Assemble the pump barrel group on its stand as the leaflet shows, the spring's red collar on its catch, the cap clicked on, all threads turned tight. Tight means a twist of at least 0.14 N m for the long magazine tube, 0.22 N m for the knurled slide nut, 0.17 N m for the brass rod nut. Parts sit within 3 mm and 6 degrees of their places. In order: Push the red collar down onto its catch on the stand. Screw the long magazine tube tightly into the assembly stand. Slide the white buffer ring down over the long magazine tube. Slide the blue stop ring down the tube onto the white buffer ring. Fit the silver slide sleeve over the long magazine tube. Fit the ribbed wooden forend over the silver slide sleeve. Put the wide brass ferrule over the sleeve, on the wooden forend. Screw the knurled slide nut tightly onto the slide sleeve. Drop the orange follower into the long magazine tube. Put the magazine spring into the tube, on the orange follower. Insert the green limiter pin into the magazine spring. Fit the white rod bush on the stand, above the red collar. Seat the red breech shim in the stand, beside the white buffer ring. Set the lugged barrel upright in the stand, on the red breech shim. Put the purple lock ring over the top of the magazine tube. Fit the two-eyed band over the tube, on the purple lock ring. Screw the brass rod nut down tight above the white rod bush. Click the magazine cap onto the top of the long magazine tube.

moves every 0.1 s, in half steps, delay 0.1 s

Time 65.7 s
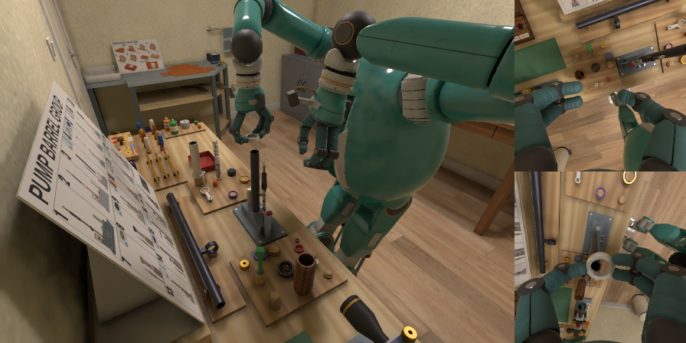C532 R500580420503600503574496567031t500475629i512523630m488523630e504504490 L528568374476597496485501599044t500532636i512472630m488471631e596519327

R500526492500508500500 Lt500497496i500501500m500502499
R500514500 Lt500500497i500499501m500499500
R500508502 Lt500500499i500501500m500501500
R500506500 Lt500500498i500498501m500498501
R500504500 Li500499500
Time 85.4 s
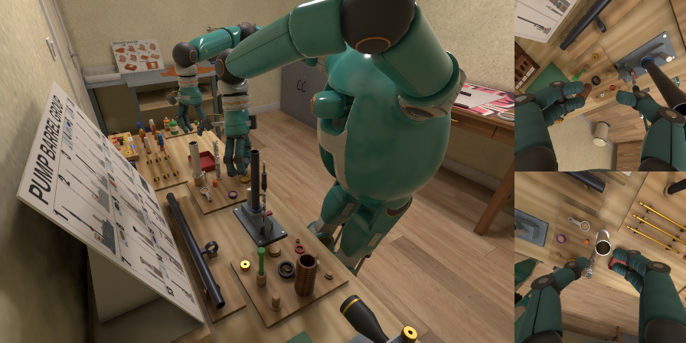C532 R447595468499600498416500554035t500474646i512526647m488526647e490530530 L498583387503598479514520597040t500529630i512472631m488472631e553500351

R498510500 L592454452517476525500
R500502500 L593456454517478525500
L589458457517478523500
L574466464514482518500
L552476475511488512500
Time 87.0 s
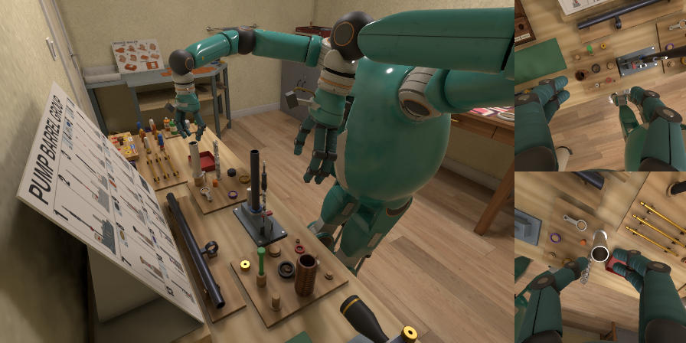C532 R446597468499600501415499552035t500473646i512526646m488526647e490531528 L527568373476597496485500599111t500564647i512436648m488436648e600511329

Lt500511499i500490499m500490499
Lt500505499i500494499
hold
R500506500
R500518498
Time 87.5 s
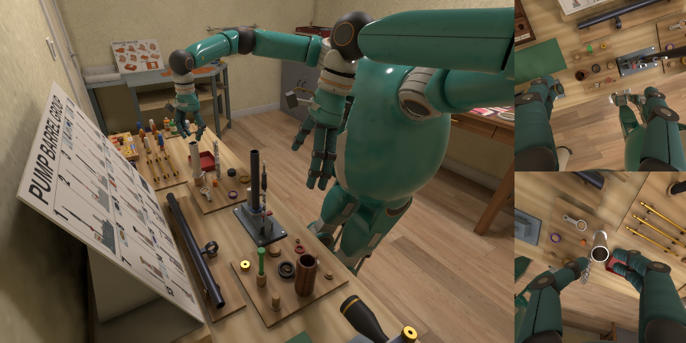C532 R446598468499600501415499552035t500473646i512526646m488526647e490531528 L527568373476597496485500599126t500575646i512426647m488426647e600511329

R501526496500500498500
R502524498
R500522498
R500522500
R500516500
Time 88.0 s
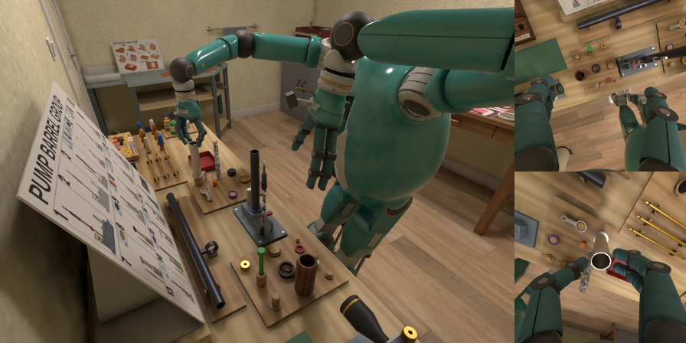C532 R446604468500600501415500552035t500473646i512526646m488526647e490535528 L527568373476597496485500599126t500575646i512426647m488426647e600511329

hold
hold
Rt500505500i500496500m500496500
Ri500495500m500495500
Rt500505500m500495500
Rt500504500i500495500m500495500
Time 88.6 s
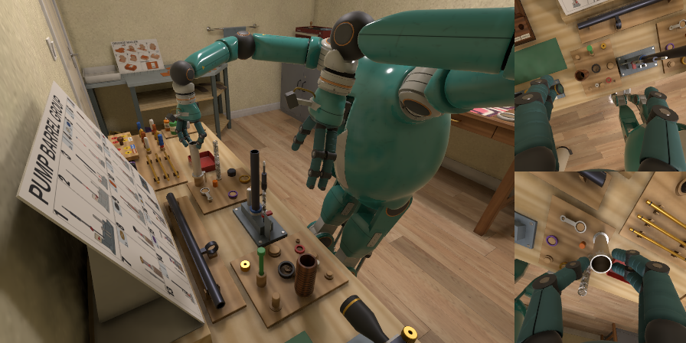C532 R446605468500600501415500552028t500477646i512522646m488523647e490535528 L527568373476597496485500599126t500575646i512426647m488426647e600511329

R500500500t500503499i500499500m500498499
Rt500508497i500495498m500494498
Rt500514495i500491497m500490497
Rt500515494i500490496m500489496
Rt500515494i500490497m500488496
Ri500489497
Rt500514495
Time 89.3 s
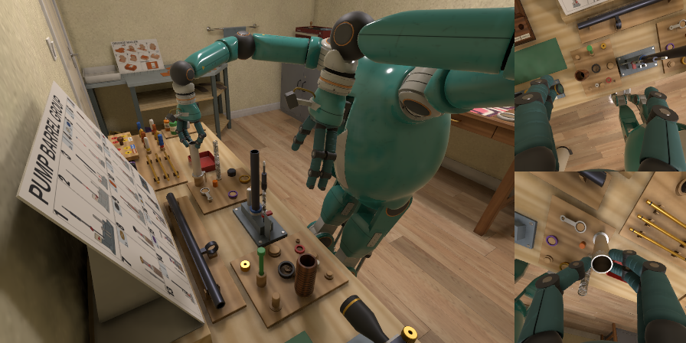C532 R446605468500600501415500552022t500480645i512520646m488520646e490535528 L527568373476597496485500599126t500575646i512426647m488426647e600511329

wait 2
R500478500 Lt500491500i500509500m500508500
R500454500 Lt500488500i500512500m500512500
R503436495 L500498500t500489500i500511500m500511500
R511432492 Lt500491499i500510499m500510499
R526428476502500498500 Lt500493500i500511500m500511500
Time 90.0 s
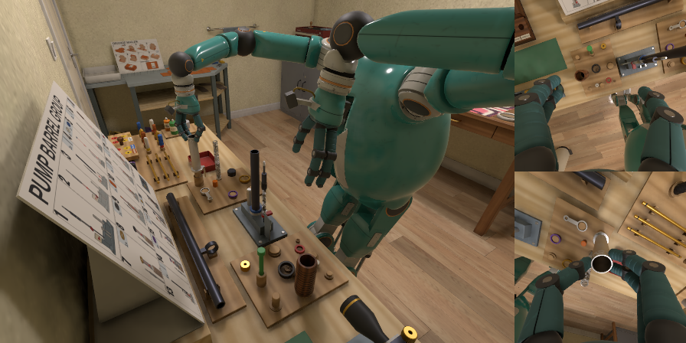C532 R446595467500600501415500552023t500480645i512520646m488520646e490529528 L527568373476597496485500599108t500563646i512438647m488438647e599511329

R541426463 Lt500494500i500511500m500511500
R552426454502500498500 Lt500494500i500512500m500512500
R553426452e511456473 Lt500494500i500511500m500511500
R555428450502500498500e511456467 Lt500493500i500511500m500511500
R557428449e511458465 Lt500492500i500512500m500512500
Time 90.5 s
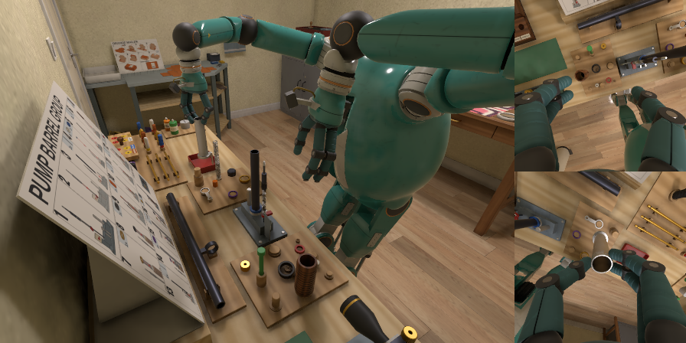C532 R458575456501600502415500552023t500480645i512520646m488520646e493518521 L527568373476597496485500599081t500553646i512455647m488455647e600511329

R558436447501500496500e510466461 Lt500491500i500512500m500512500
R558436445e514464458 Lt500491500i500506500m500505500
R560440443 Lt500491500i500505500m500505500
R563442440500498498500 Lt500491500i500504500m500504500
R565448439 Lt500497500i500501500m500501500
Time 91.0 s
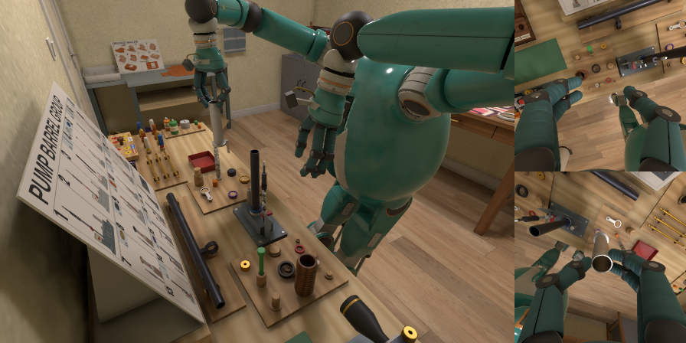C532 R475558442503600502415501552023t500480645i512520646m488520646e497509510 L527568373476597496485500599057t500541646i512467647m488467647e599511329

R566452435 Lt500495499i500507499m500507499
R566458435 Li500501500m500501500
R566464435500500502500 Lt500494500
R565474437499500504500 Lt500493499i500503499m500503499
R560486445499500504500 Lt500487497i500509498m500509498
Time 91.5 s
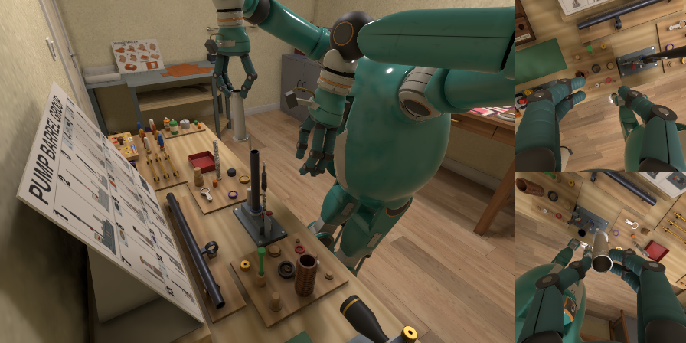C532 R493547424502600503414501552023t500480645i512520646m488520646e503502494 L527568373476597496485500599046t500533645i512470647m488470647e599511329

R539506463499500504500 Lt500499500i500499500m500499500
R517524484 Lt500503501
R504524497498500502500
R500512500
R500504500
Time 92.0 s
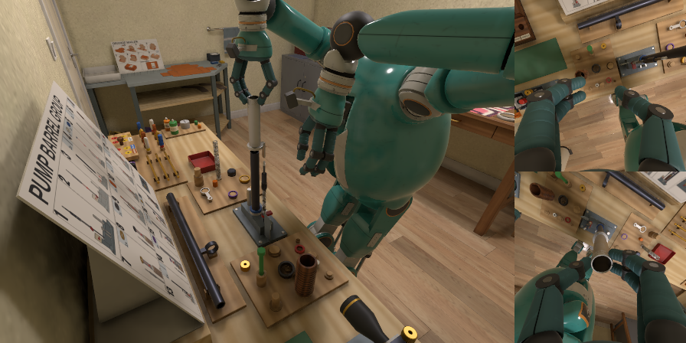C532 R500550417499600501414498552023t500480645i512520646m488520646e504503491 L527568373476597496485500599043t500531645i512470647m488470647e599511329

R500504500
R500504500
hold
R500500502
hold
